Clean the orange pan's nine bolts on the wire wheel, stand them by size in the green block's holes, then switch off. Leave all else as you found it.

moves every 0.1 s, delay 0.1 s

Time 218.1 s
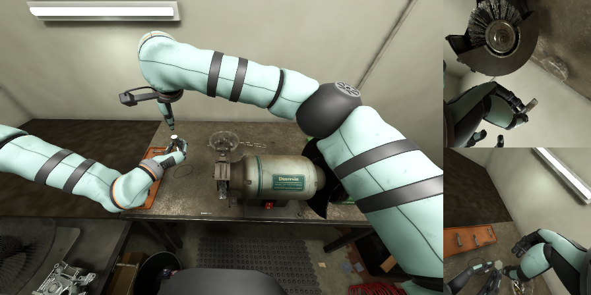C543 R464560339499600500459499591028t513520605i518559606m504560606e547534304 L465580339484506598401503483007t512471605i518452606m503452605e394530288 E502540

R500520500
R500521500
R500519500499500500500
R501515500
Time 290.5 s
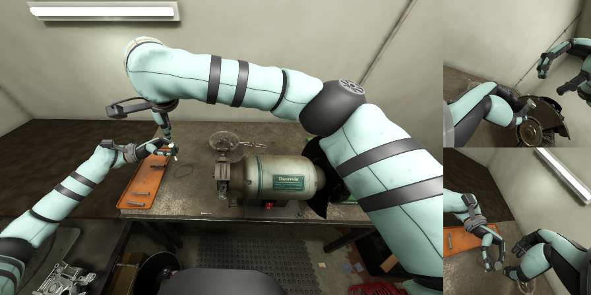C543 R464560329500600501460500591028t513519605i518559605m503560606e548533304 L463581331589500455455502411005t513469604i518452605m504451604e387597263 E502540

Lm500503499
hold
hold
hold
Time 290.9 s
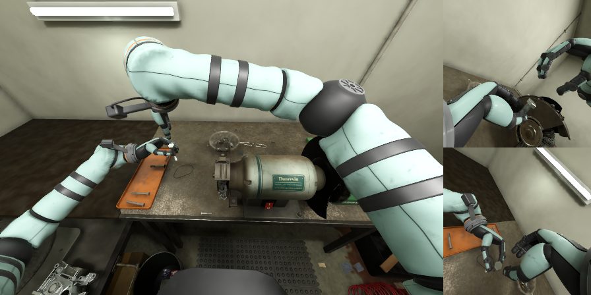C543 R464560329500600501460500591028t513519605i518559605m503560606e548533304 L463581331589500455455502411005t513469604i518452605m504451604e387597263 E502540

hold
hold
hold
hold
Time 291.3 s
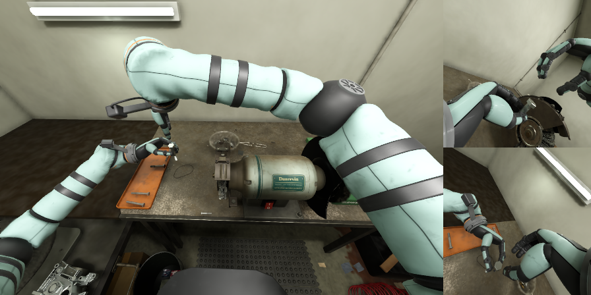C543 R464560329500600501460500591028t513519605i518559605m503560606e548533304 L463581331589500455455502411005t513469604i518452605m504451604e387597263 E502540

hold
hold
hold
hold
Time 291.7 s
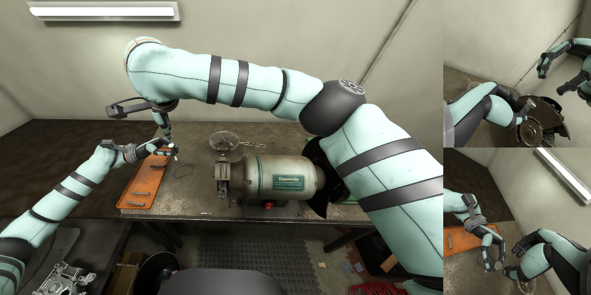C543 R464560329500600501460500591028t513519605i518559605m503560606e548533304 L463581331589500455455502411005t513469604i518452605m504451604e387597263 E502540

hold
hold
hold
hold
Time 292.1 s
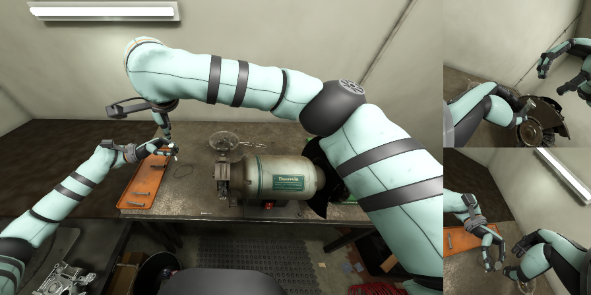C543 R464560329500600501460500591028t513519605i518559605m503560606e548533304 L463581331589500455455502411005t513469604i518452605m504451604e387597263 E502540

hold
hold
hold
hold
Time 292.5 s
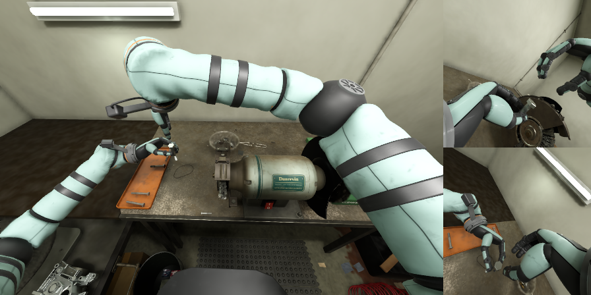C543 R464560329500600501460500591028t513519605i518559605m503560606e548533304 L463581331589500455455502411005t513469604i518452605m504451604e387597263 E502540

hold
hold
hold
hold
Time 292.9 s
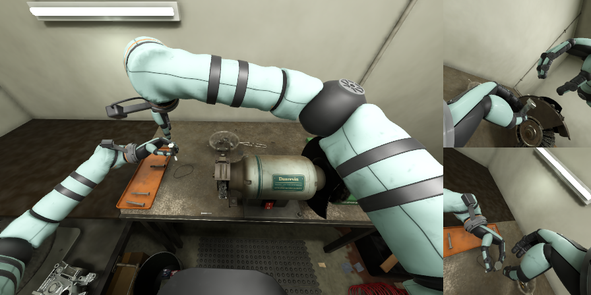C543 R464560329500600501460500591028t513519605i518559605m503560606e548533304 L463581331589500455455502411005t513469604i518452605m504451604e387597263 E502540

hold
hold
hold
hold
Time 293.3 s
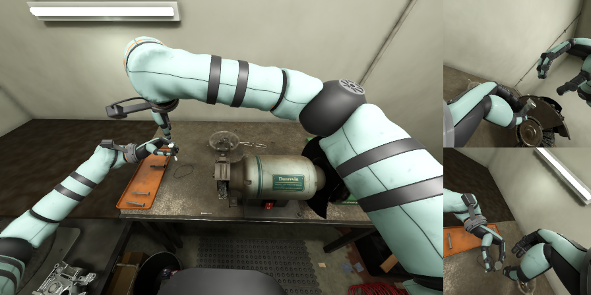C543 R464560329500600501460500591028t513519605i518559605m503560606e548533304 L463581331589500455455502411005t513469604i518452605m504451604e387597263 E502540

hold
hold
hold
hold
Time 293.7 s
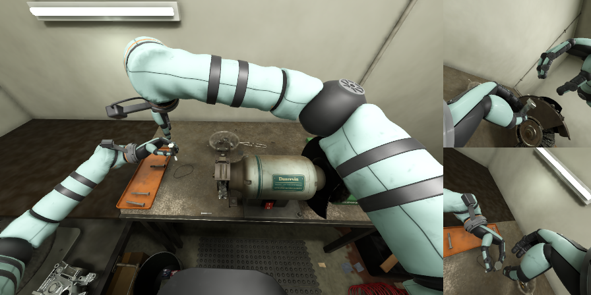C543 R464560329500600501460500591028t513519605i518559605m503560606e548533304 L463581331589500455455502411005t513469604i518452605m504451604e387597263 E502540

hold
hold
hold
hold
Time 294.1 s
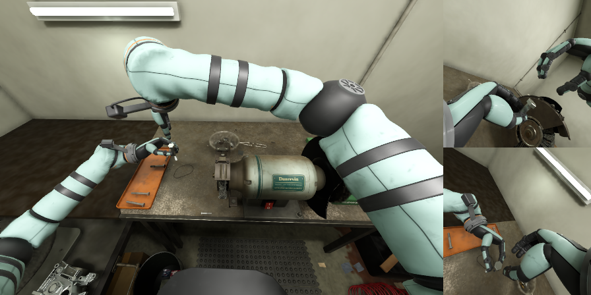C543 R464560329500600501460500591028t513519605i518559605m503560606e548533304 L463581331589500455455502411005t513469604i518452605m504451604e387597263 E502540

hold
hold
hold
hold
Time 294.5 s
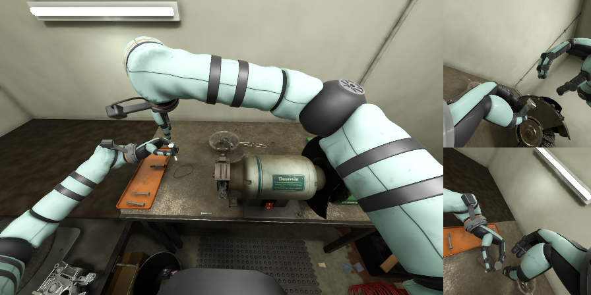C543 R464560329500600501460500591028t513519605i518559605m503560606e548533304 L463581331589500455455502411005t513469604i518452605m504451604e387597263 E502540

hold
hold
hold
hold
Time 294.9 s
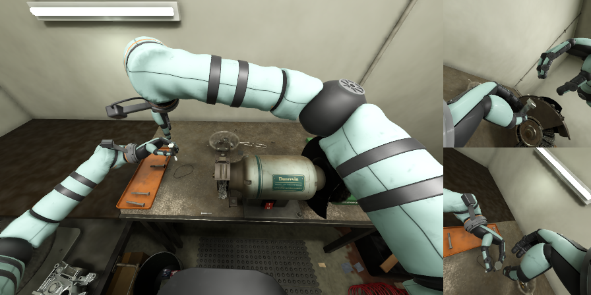C543 R464560329500600501460500591028t513519605i518559605m503560606e548533304 L463581331589500455455502411005t513469604i518452605m504451604e387597263 E502540

R501504499501502500500
R500509499502505499500
R499515498503508497500
R499519498505510496500
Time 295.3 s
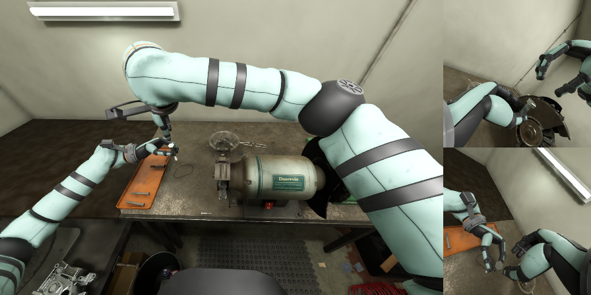C543 R464562330501600502463499593028t513519605i518559605m503560606e547533303 L463581331589500455455502411005t513469604i518452605m504451604e387597263 E502540

R499520498504509496500
R500517498503506498500
R501513499502503499500
R502510499
